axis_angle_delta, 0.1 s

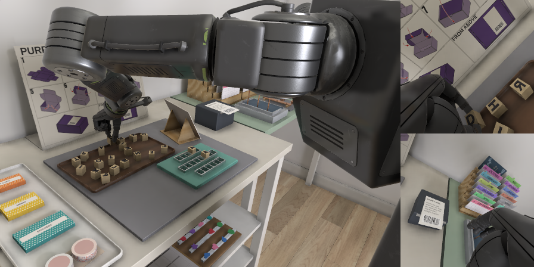R 553 -134 1050, 0 0 -100, 100 0 0, 81, tips 13 -10 103, 18 89 104, 3 90 105, -11 90 102, -24 88 86. L 590 374 852, 0 0 -100, -91 -41 0, 8, tips 12 -25 104, 13 -53 105, 5 -37 58, -8 -34 52, -17 -33 47. Base. Camera -247 459 1275, 82 -37 -43, -37 -92 9

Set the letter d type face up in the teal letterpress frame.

right position: 0.0 0.0 0.0; rotation: 0.52 -0.85 0.00 0.1
left position: -0.7 -0.7 2.2; rotation: -0.15 0.31 -0.94 6.7; gripper: 0.0; thumb: 0.1 -1.2 -0.3; index: 0.1 1.0 -0.3; middle: 0.0 0.0 -0.2; ring: 0.0 0.0 -0.1; little: 0.1 0.0 -0.1
base: 0.0 0.0 0.0
